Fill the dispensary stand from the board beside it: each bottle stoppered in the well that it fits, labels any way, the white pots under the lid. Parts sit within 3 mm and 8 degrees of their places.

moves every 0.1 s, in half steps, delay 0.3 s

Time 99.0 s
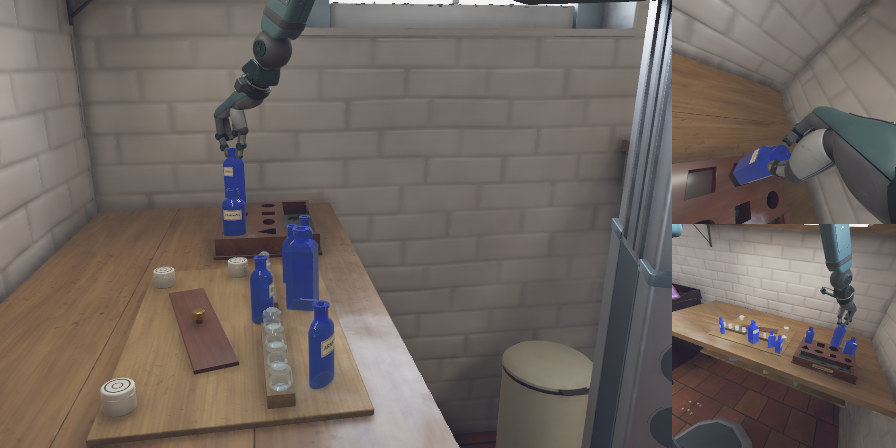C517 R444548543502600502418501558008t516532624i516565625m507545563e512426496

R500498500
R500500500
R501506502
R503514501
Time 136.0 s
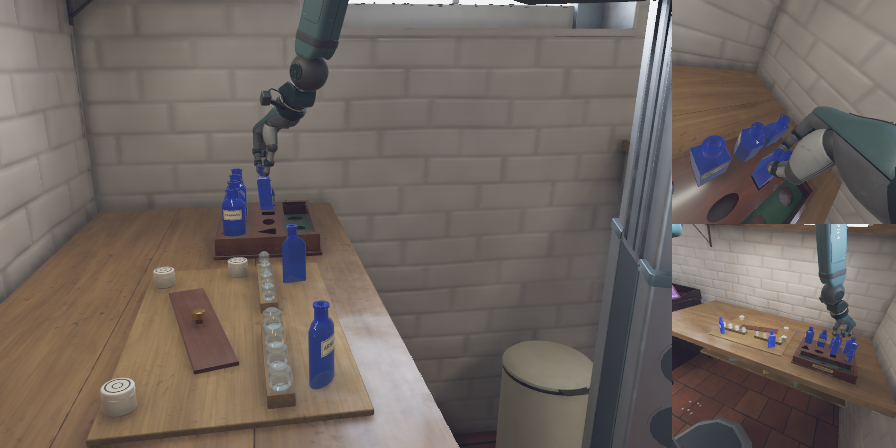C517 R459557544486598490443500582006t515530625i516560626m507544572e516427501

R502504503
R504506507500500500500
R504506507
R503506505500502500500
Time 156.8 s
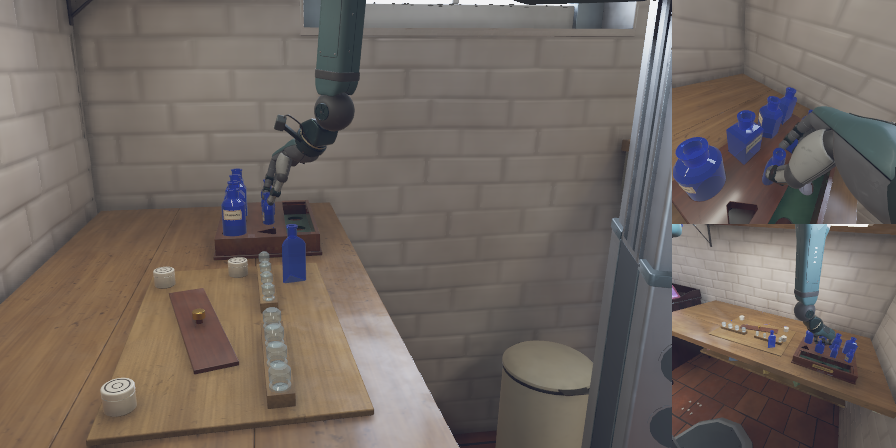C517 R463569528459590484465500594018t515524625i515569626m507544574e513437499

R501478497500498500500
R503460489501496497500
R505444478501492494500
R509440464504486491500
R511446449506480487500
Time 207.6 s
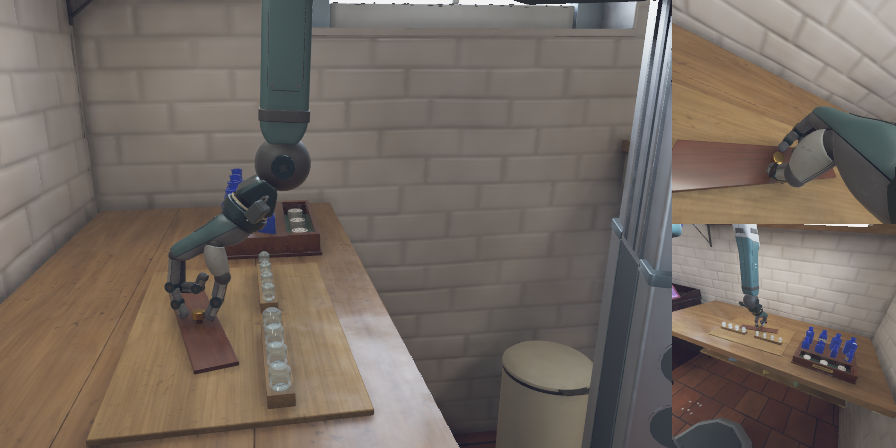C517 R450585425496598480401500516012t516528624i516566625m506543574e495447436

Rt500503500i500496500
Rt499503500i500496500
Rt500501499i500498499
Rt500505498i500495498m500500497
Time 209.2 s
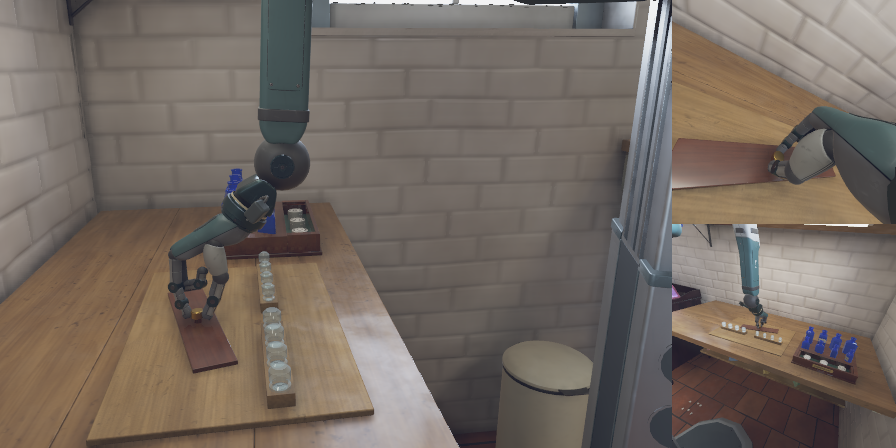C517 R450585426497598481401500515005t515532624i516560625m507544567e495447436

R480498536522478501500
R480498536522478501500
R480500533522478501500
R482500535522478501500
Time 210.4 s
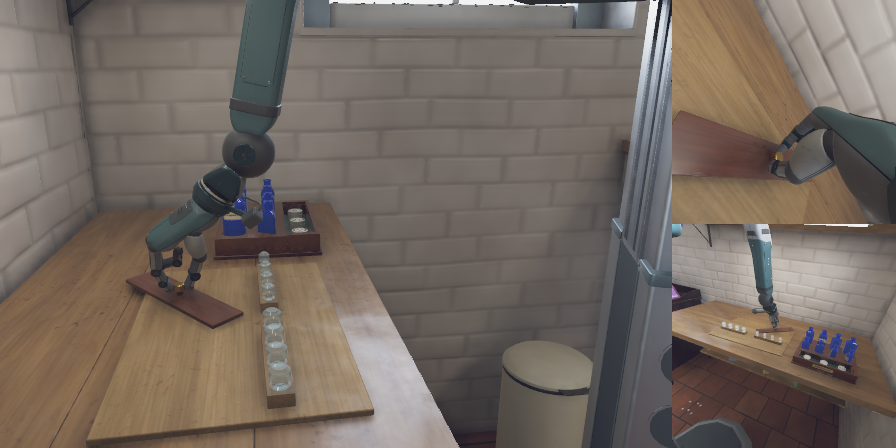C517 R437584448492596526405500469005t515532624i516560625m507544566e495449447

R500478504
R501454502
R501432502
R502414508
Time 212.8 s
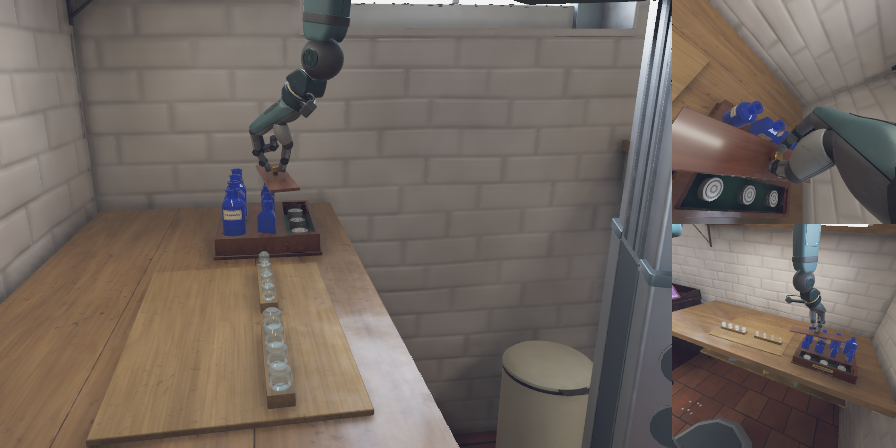C517 R468551521507596527403500524006t516532624i516560625m507545565e512415493

R515562528500508500500
R508546514
R503528505
R501512502
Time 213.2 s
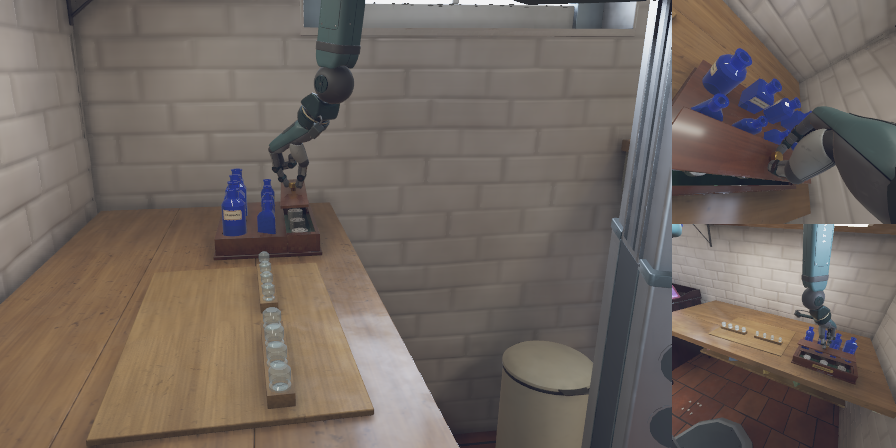C517 R475563536510597523408500538006t516532624i516560625m507545565e516428501

hold
hold
hold
hold
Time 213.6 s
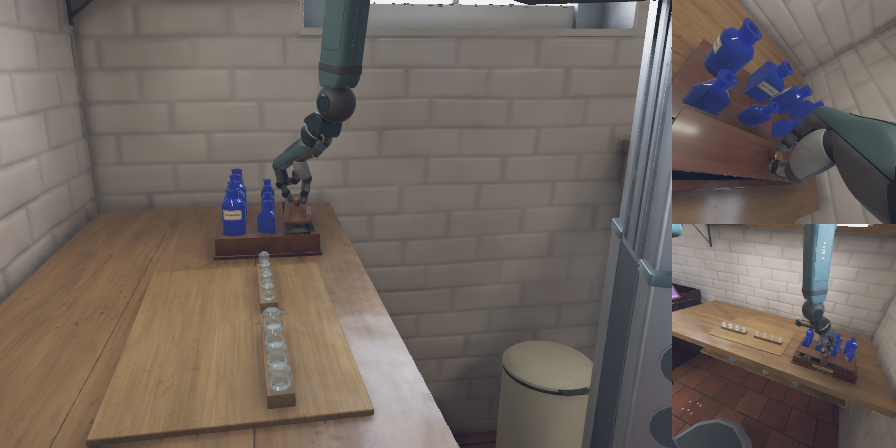C517 R477572538511597523409500541006t516532624i516560625m507545565e516435502

R500500500
R500502500503498501500
R499504498504494500500
R500504496505492497500
R501504497503494498500
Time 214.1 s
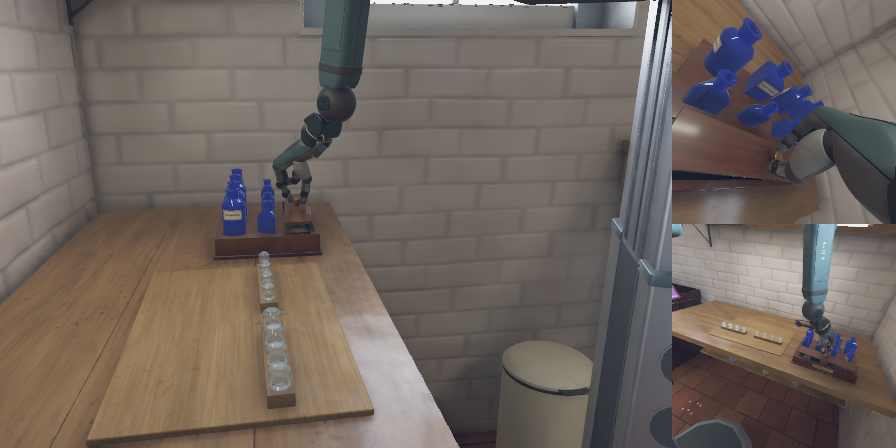C517 R477572539510597524408500540006t516532624i516560625m507545565e516435502

R501504497502496499500
R500502500502498499500
R500500500
hold
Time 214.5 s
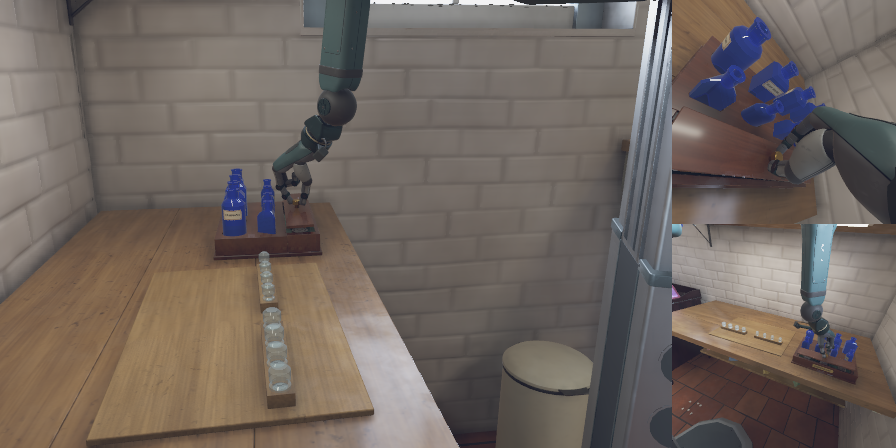C517 R477573538510596527407500537006t516532624i516560625m507545565e516436502

hold
R497500499t501509497i501492497
R494502499i501491497m500500499
R493502500500498500500t501510497i501490497m500500498
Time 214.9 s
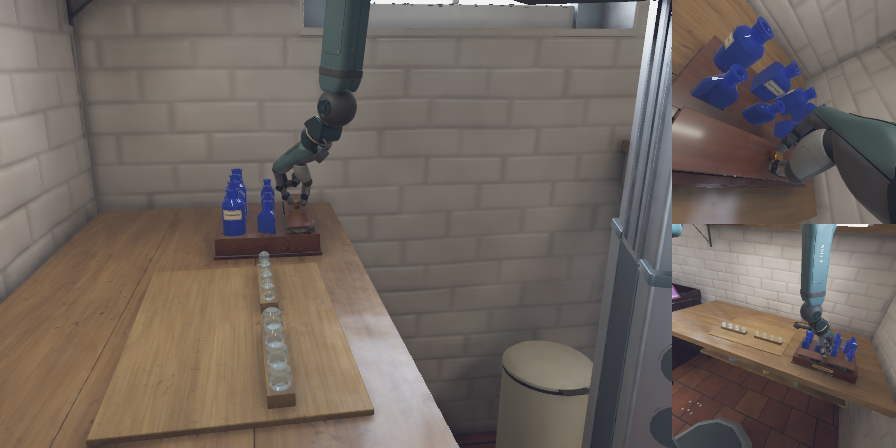C517 R477573538510596528407500536006t516532624i516560625m507545565e516436502

R490502499
R492502498
R494504499m500500499
R496508500
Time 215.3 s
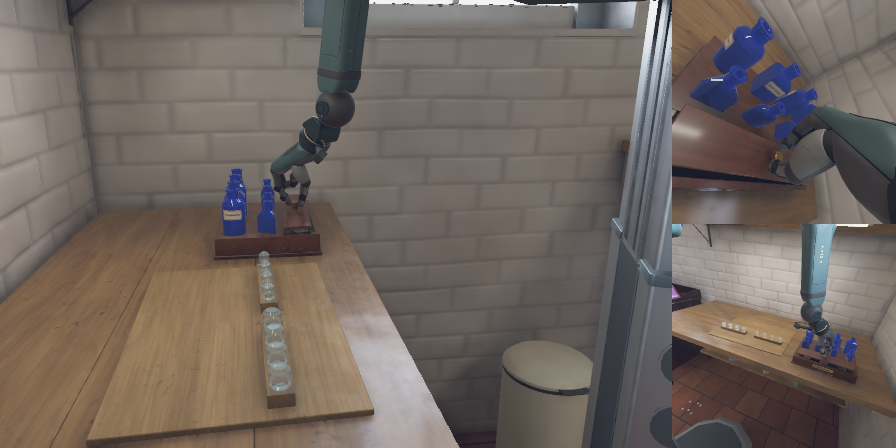C517 R475573538510596528406500535005t516533624i516560625m507545564e516437502

R498514501
R501512497
R501504494
R503500493
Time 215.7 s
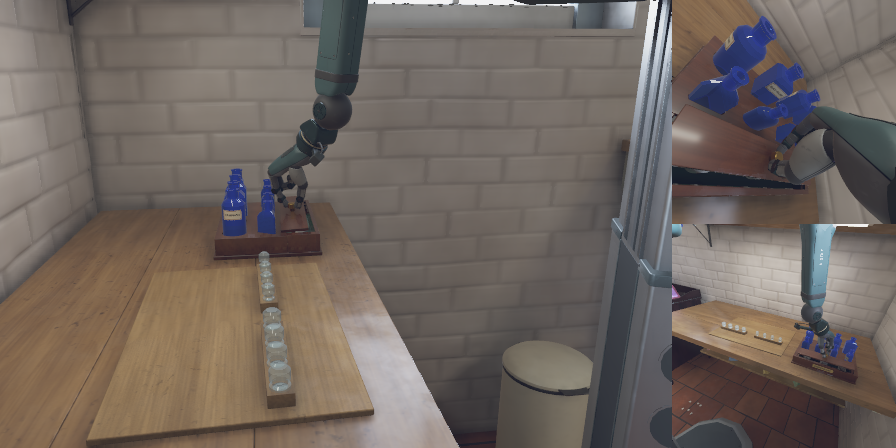C517 R474575538510596528406500535005t516532624i516560625m507545563e515438501

R506502494
R509502495
R512502497
R513502499
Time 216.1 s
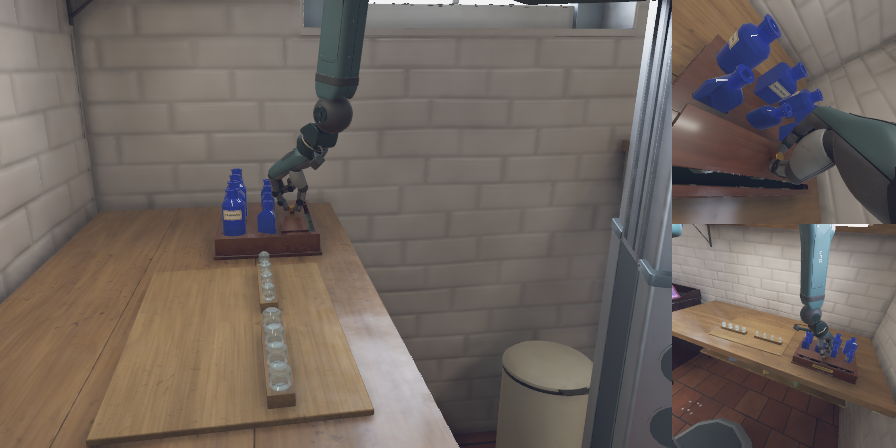C517 R474576538510596528406500535005t516533624i515560625m507545563e515440501

R512502497
R512502497500502500500
R512502500
hold
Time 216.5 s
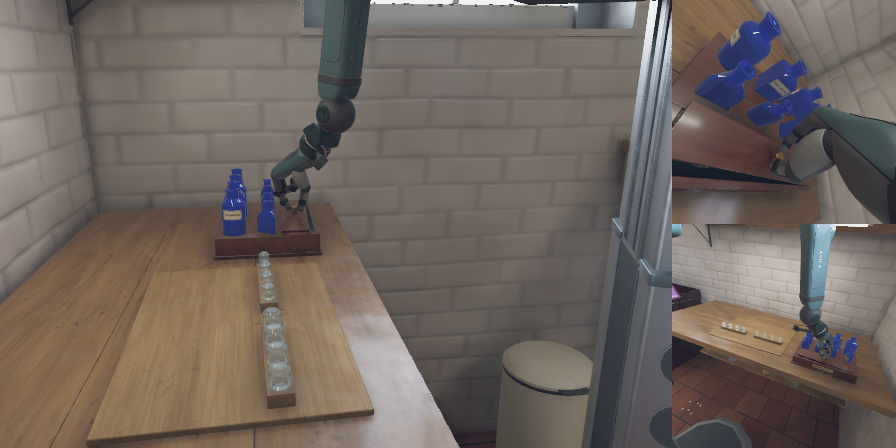C517 R476576538510595528406499535004t516534624i515562626m507545563e516440502

R503502501
R500502500t500507498
R498502501
Ri502488496
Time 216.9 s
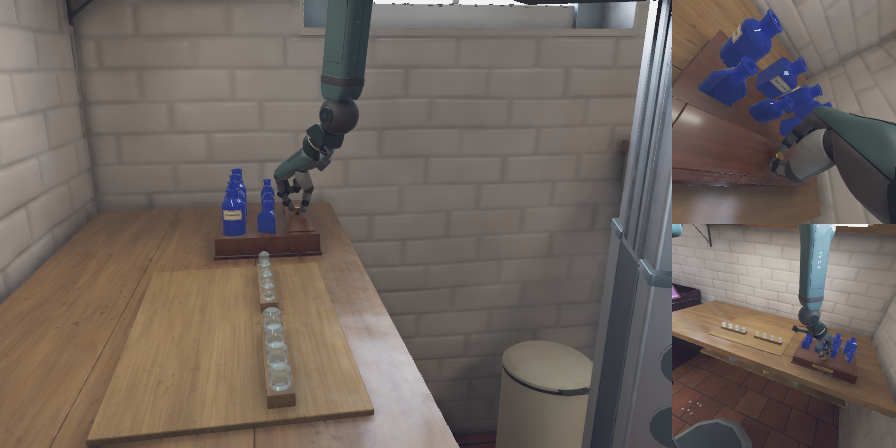C517 R477576538510595528407499536004t516534624i515561626m507545563e516440502

hold
hold
Rt500504499i501495499
Rt500501500i500501500
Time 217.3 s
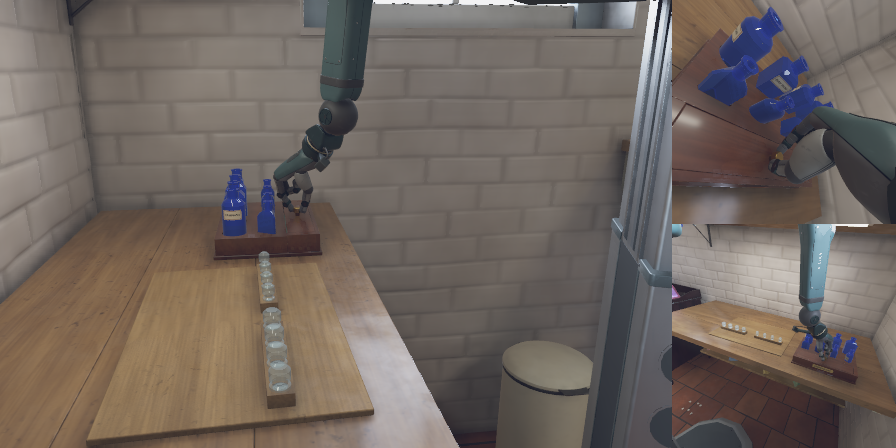C517 R477577538510596528407499536005t516533624i516560625m507545563e516440502

Rt500498500i500502500
Rt500496500i500504500
Rt500493500i500507500m500500502
Rm500497504
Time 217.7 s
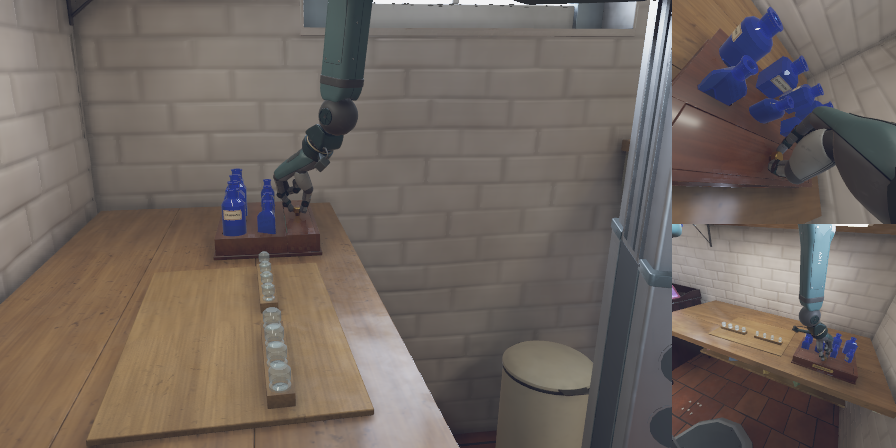C517 R477577538510596528407499536006t516532624i516562626m507545563e516440502

Rt499497500i499503500m500498508
Rm500499507
Rm499501506
Rm500500502
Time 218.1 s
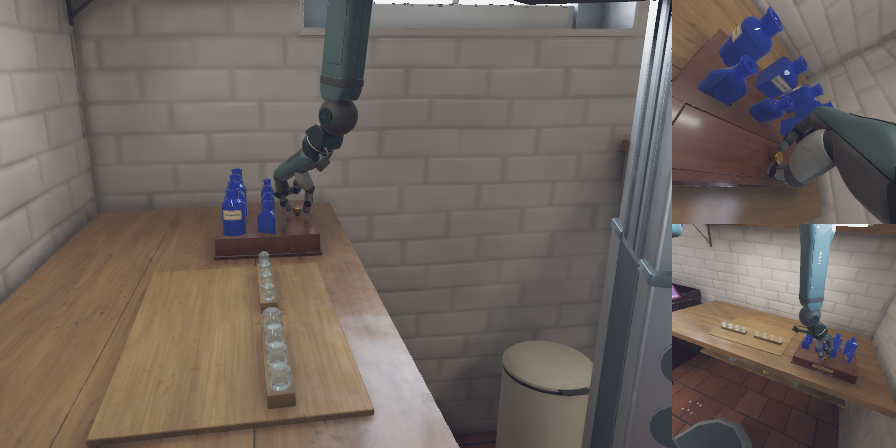C517 R477577538510595528407499536015t516526624i515568626m507543566e516440502

Rm500500502
Rm500501502
hold
R500490500
R500472500
R500452500
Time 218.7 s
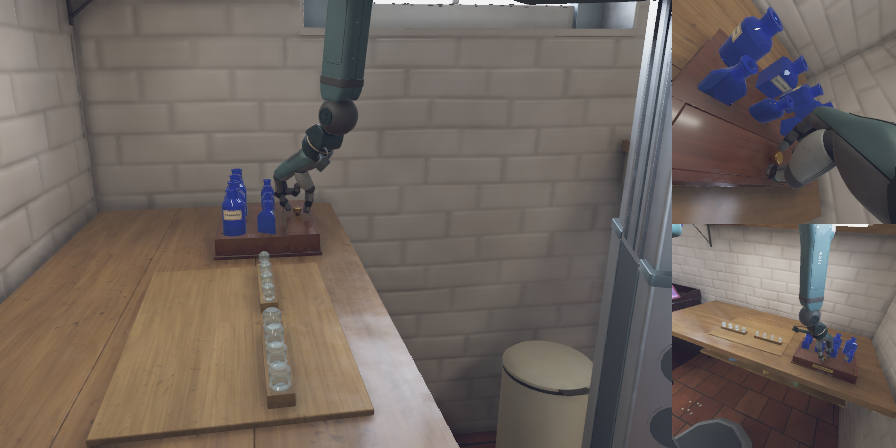C517 R477577538510595528407499536015t515526624i515569626m507543573e516440502

R502436499
R500434500
R500446500
R500466500
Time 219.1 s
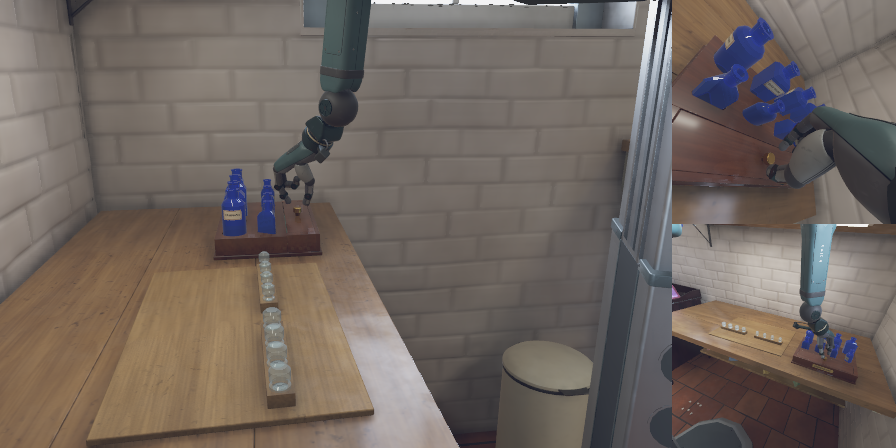C517 R477571538510595528407499536015t515526624i515568626m506544574e516434502

hold
hold
R500500500
hold
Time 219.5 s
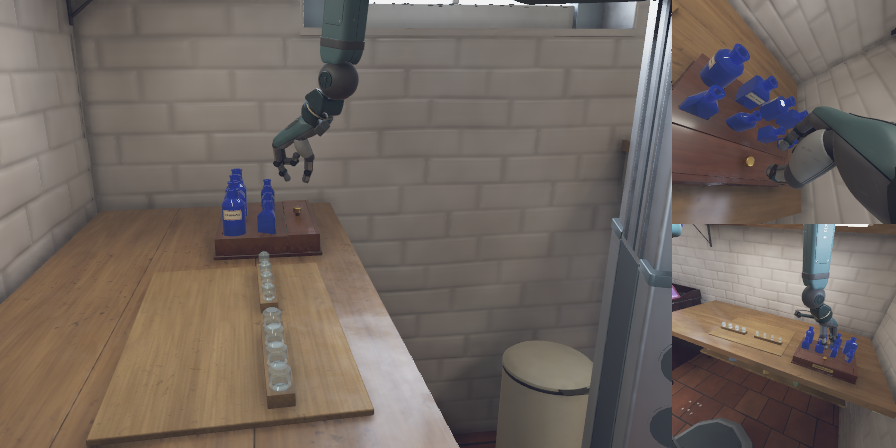C517 R477560538510595528407499536015t515526624i515568626m506544574e517423501

Rt500498500i500502500m500500501
Rt500491502i500511502m499501510
Rt500478502i504524502m498513534
Rt500469500i508531499m497540547
Rt500471497i507525497m499554539
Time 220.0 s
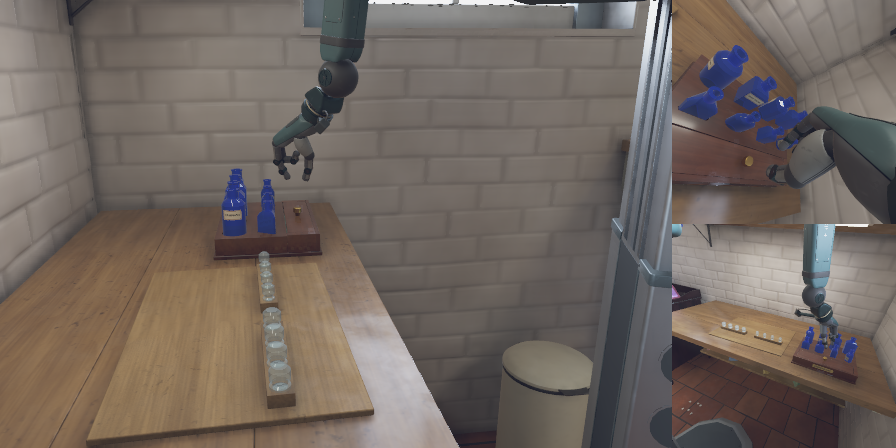C517 R477559538510596528407499536016t515526624i515569626m506544574e517423501

Ri506514497m502549518
Rm503528503
Rm502513499
hold
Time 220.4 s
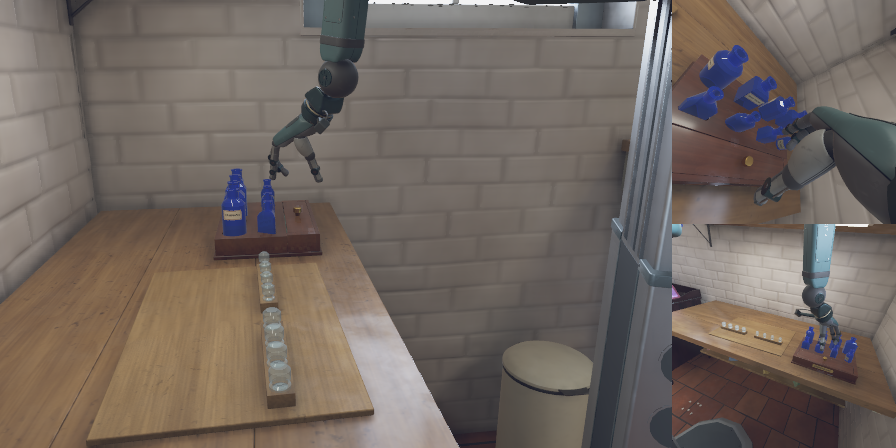C517 R477559538510596528407499536078t515496625i521600626m504577622e517423501

hold
hold
hold
hold
hold
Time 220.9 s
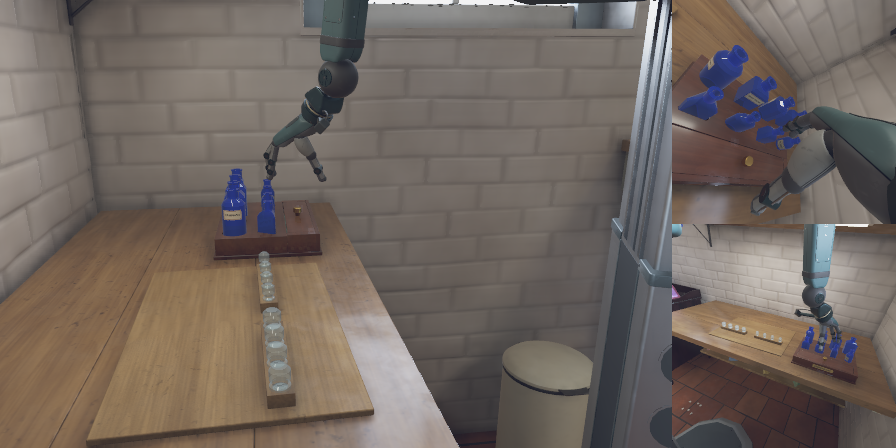C517 R477559538510596528407499536096t515488623i524605624m506606625e517423501

hold
R500490500t500508501i500494501m500495500
R500478496t500517501i500486501m500488500
R501462486498500501500t500516501i500486501m500488500
R499452472497498499500t500513500i500489500m500488500
R499456449496496500500t500513500i500489500m500488500
R497468427495496503500t500514500i500489500m500488500
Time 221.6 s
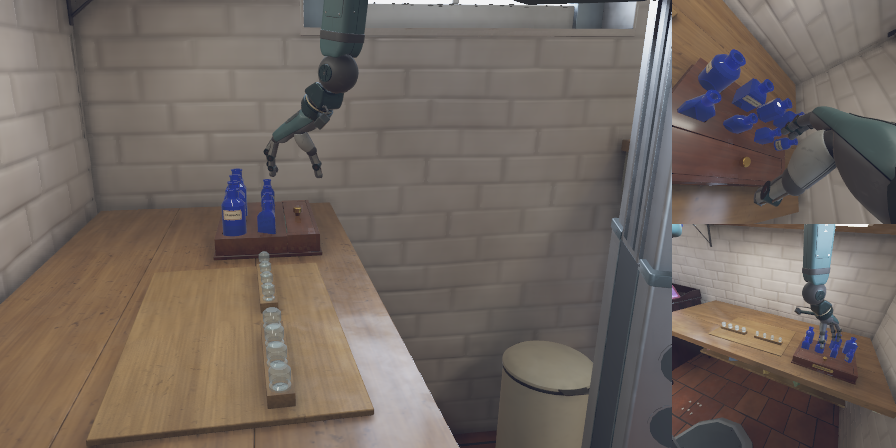C517 R477556537510596528407499536082t515499624i524595626m506598625e517421501

R498488409493494504500t500514500i500489500m500488500
R498504398490494504500t500511500i500488500m500488500
R497514392490492504500i500489500m500488500
R496520390490490504500t500501500i500494500m500495500
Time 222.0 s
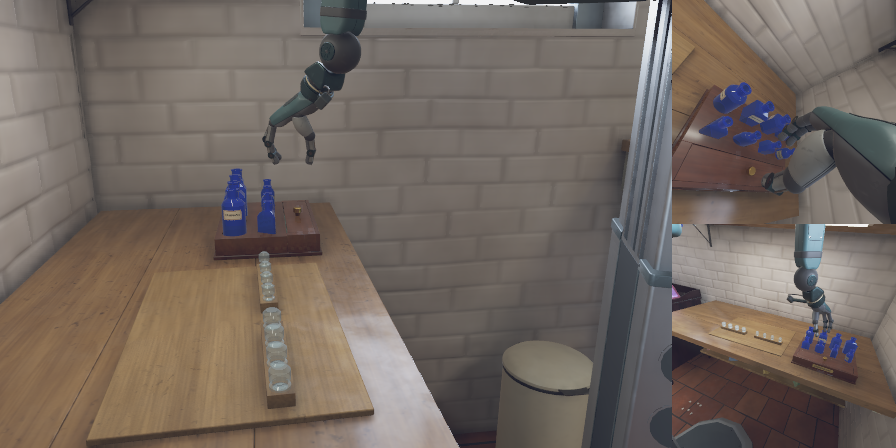C517 R477548525507597525406499533052t515515624i524581626m506584625e516411496

R496522390490490504500t500502500i500497500m500495500
R496522390491488505500i500497499m500499499
R496522387490488504500i500499500m500497500
R495522388490488504500t501503499i500498499
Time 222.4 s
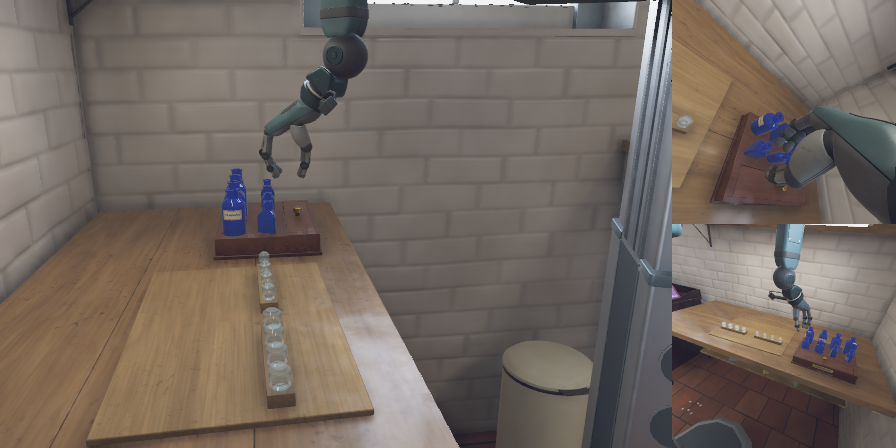C517 R476551501504598519404498527033t515523624i524570626m506572625e509411486

R495522388490486504500t501500500i500501500
R496524387490484504500t500499500
R496524387490484504500
R496526390489484502500
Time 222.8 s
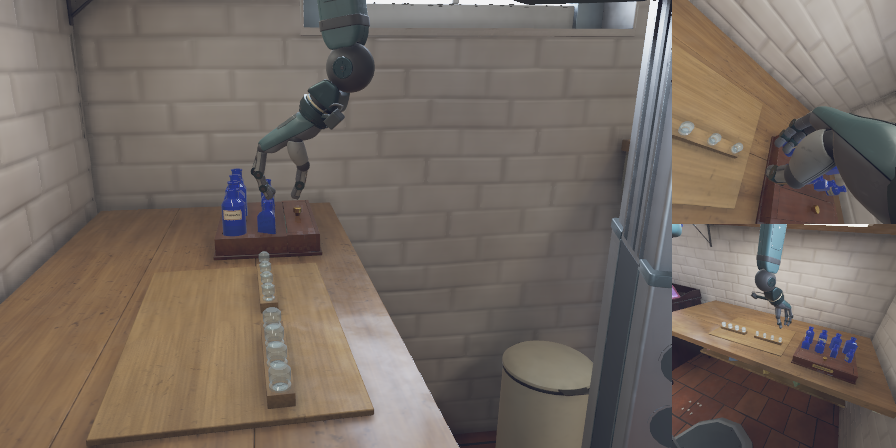C517 R476555481500599513402497519029t515525624i524568625m506570625e501415473

R497532399489486502500
R497540408492486502500
R497546427494488501500
R498546447496492500500
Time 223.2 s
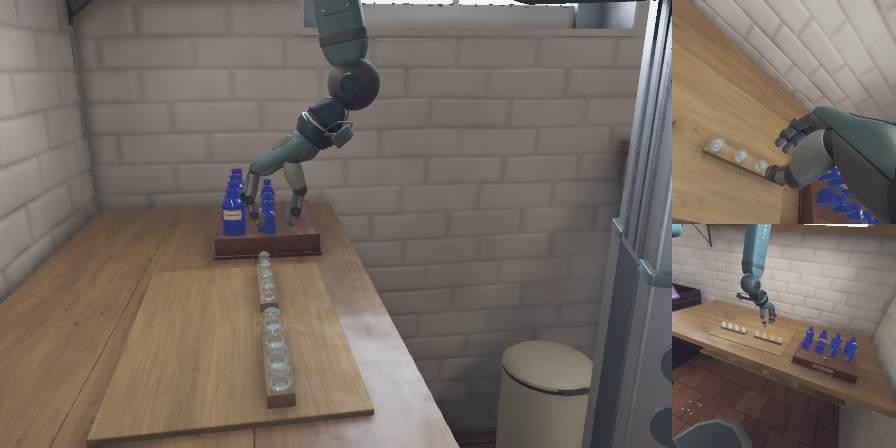C517 R475562454496600505400496506030t515524624i524569625m506569625e496421457

R499538468496496500500
R501526483
R500512493
hold
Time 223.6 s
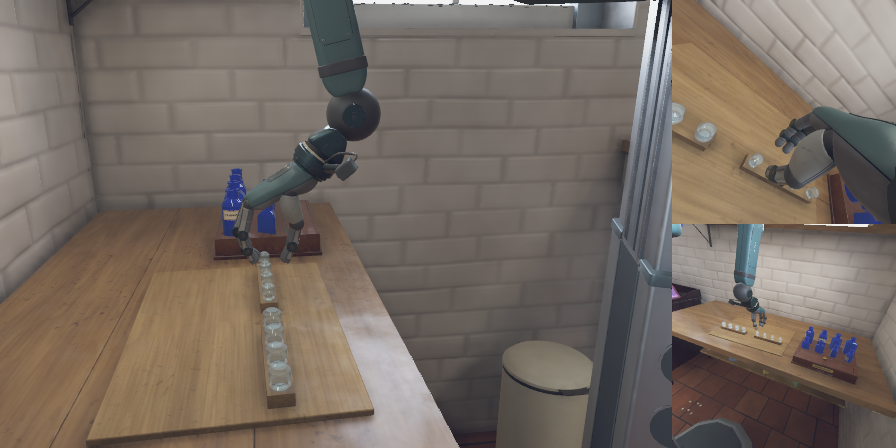C517 R474571441495600501400495499030t515524624i524569625m506569625e494431445

hold
hold
R500520496500498500500
R500540493
R499546494500498500500
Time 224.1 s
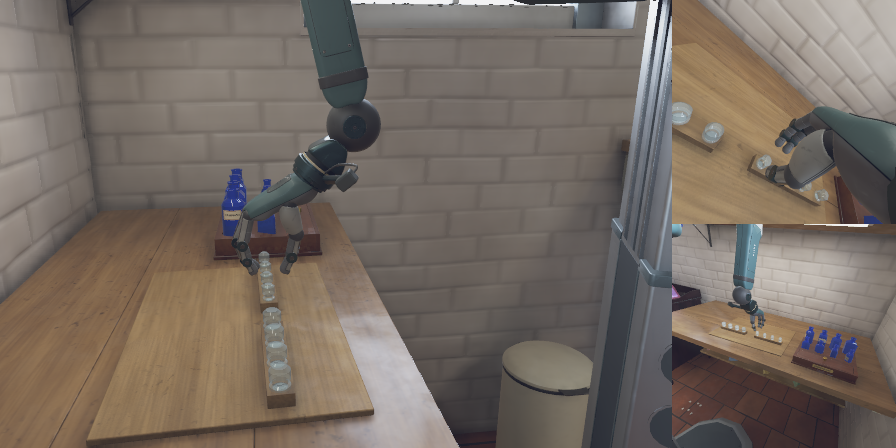C517 R474574439495600500400495499030t515524624i524569625m506569625e494435443

R498540497
R500522500
R500506500
hold
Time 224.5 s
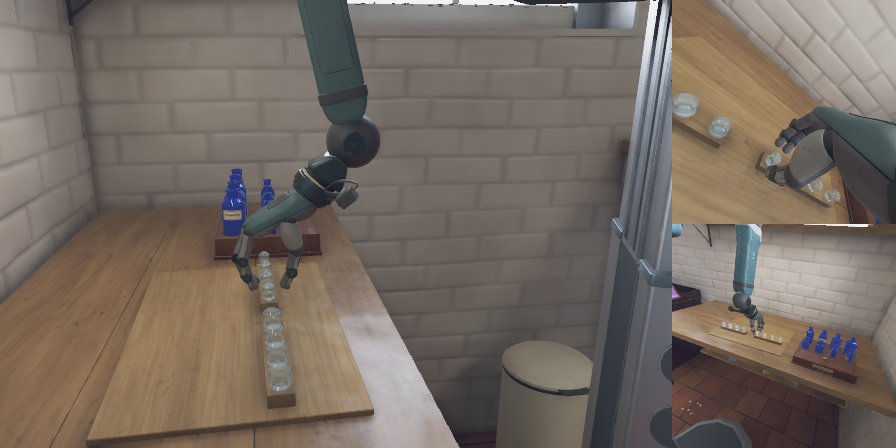C517 R474580438495600500400495498030t515524624i524569625m506569625e494442442

hold
Rt500504500i500496500m500495500
R501500502
Rt500504500i500495500m500495500
Rt500504500i500495500m500495500
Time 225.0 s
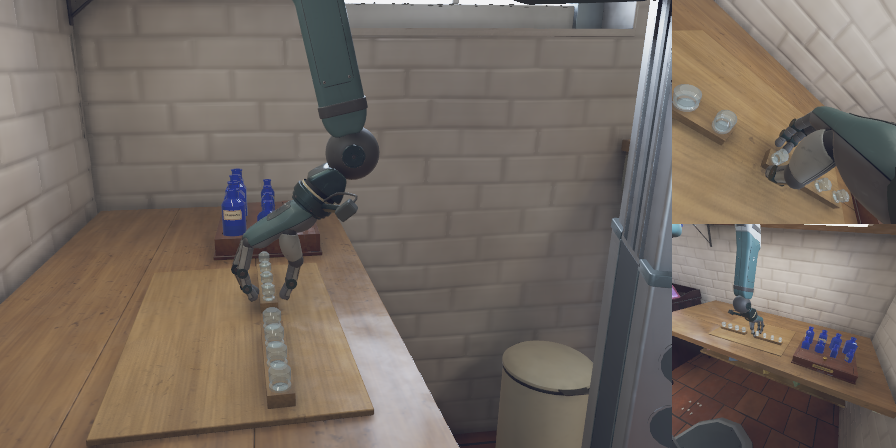C517 R474583438495600500400495497030t515524624i524569625m506569625e494444442

Rt500504500i500495500m500495500
Rt500504500i500495500m500495500
Rt500504500i500495500m500495500
Rt500504500i500495500m500494500
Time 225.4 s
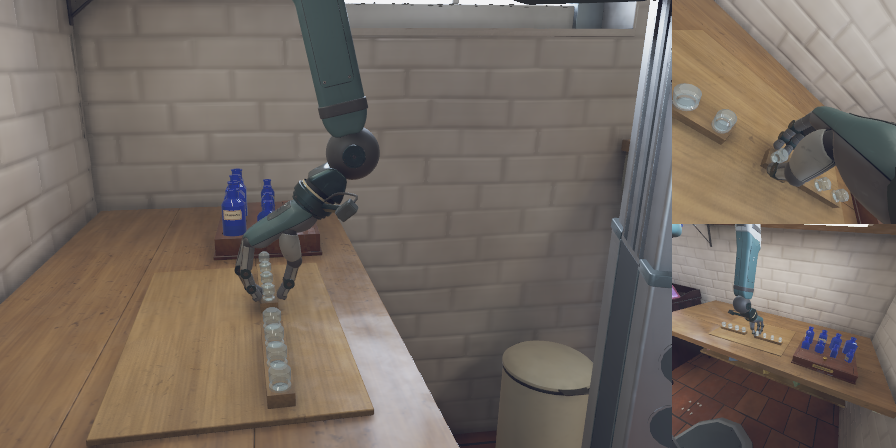C517 R474583438495600500400495498018t515529624i524563625m506562625e494445442

Rt500499500i500495500m500500499
R500500500t500503499i499499499m500498498
Rt500508498i499498499m500497498
Rt501511497m500495498
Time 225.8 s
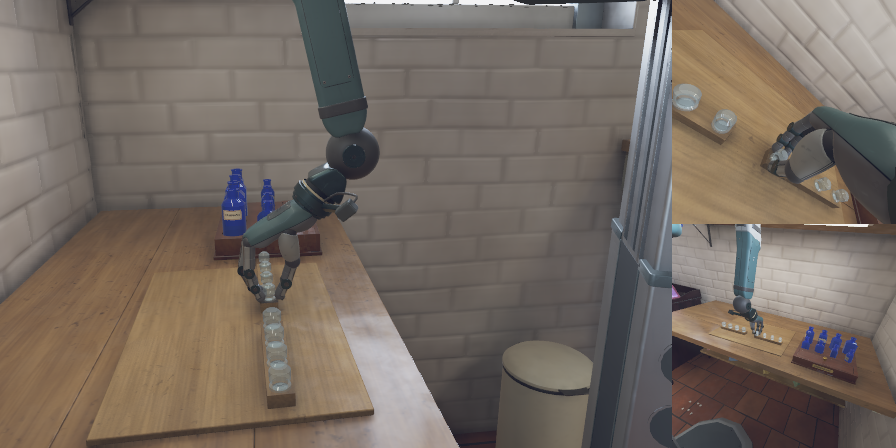C517 R474583438495600500400495498012t516532625i524558626m506558626e494445442

Rt500508498m500497499
Ri499496499m500496499
hold
Rm500495498
